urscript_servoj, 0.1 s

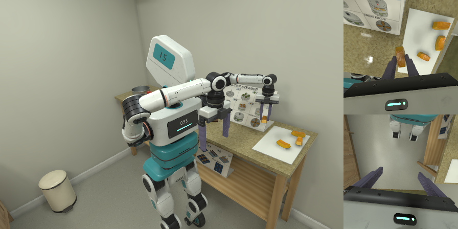R joints 139 13 -101 84 -43 97 -111, 375 -21 317, 0 0 -100, 0 100 0, 128. L joints 52 111 -43 102 104 -98 -67, 283 566 156, 0 1 -100, 90 43 0, 31. Torso joints 372. Base. Camera 829 -545 800, -73 51 -45, 61 79 -9
servoj([2.4247, 0.2288, -1.7591, 1.4649, -0.7509, 1.6926, -1.9349]) # right
rq_move(0) # right
servoj([0.9075, 1.9294, -0.7422, 1.7854, 1.8239, -1.7060, -1.1633]) # left
rq_move(192) # left
set_torso([0.372])
set_base([0.000, 0.000, 0.0000])

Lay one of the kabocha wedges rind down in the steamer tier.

servoj([2.4297, 0.2320, -1.7568, 1.4735, -0.7489, 1.6911, -1.9294]) # right
servoj([0.9153, 1.9427, -0.7515, 1.7914, 1.8307, -1.6984, -1.1683]) # left
rq_move(255) # left
set_base([-0.032, -0.001, 0.0653])
